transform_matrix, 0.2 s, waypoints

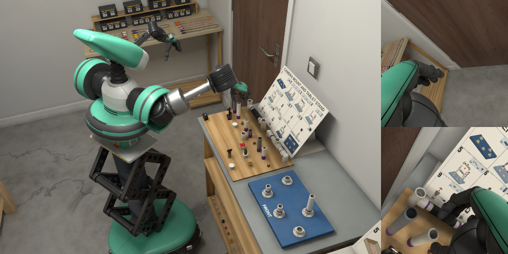R 574 -263 147, 0 1 -100, 82 -57 -1, 36, tips 15 21 124, 24 73 125, 7 72 125, -10 40 66, -21 39 59. L 533 157 308, 0 0 -100, -100 0 0, 96, tips 15 12 123, 21 -106 124, 4 -106 125, -13 -107 122, -28 -104 102. Base. Camera -707 -1075 1298, 55 51 -66, 63 -77 -7
right matrix: 0.569 0.822 -0.004 0.574 0.822 -0.569 0.005 -0.263 0.002 -0.006 -1.000 0.147; gripper: 0.036; thumb: 0.015 0.021 0.124; index: 0.024 0.073 0.125; middle: 0.007 0.072 0.125; ring: -0.010 0.040 0.066; little: -0.021 0.039 0.059
left matrix: 0.000 -1.000 -0.001 0.533 -1.000 0.000 -0.001 0.157 0.001 0.001 -1.000 0.308; gripper: 0.096; thumb: 0.015 0.012 0.123; index: 0.021 -0.106 0.124; middle: 0.004 -0.106 0.125; ring: -0.013 -0.107 0.122; little: -0.028 -0.104 0.102
base: 0.000 0.000 0.000

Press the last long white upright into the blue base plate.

right matrix: 0.569 0.822 -0.004 0.574 0.822 -0.569 0.005 -0.263 0.002 -0.006 -1.000 0.138; index: 0.024 0.072 0.125; little: -0.022 0.039 0.059
left matrix: 0.000 -1.000 -0.002 0.533 -1.000 0.000 -0.001 0.157 0.001 0.002 -1.000 0.307
